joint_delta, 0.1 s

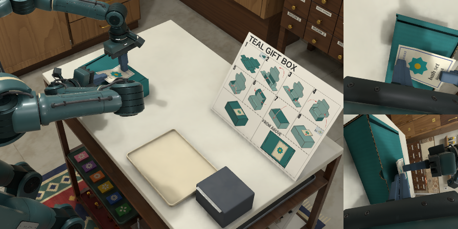R joints 82 27 -120 127 -8 -91 26, 459 -53 98, 94 16 -31, 31 0 95, 0. L joints 95 -6 -110 48 109 -76 -40, 554 -51 86, 0 -5 -100, -100 2 0, 0. Torso joints 355. Base. Camera -211 -1088 1108, 49 52 -70, 72 -70 -1

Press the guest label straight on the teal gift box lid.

R500500500501501500500500 L496500499498499502499500 B500500500
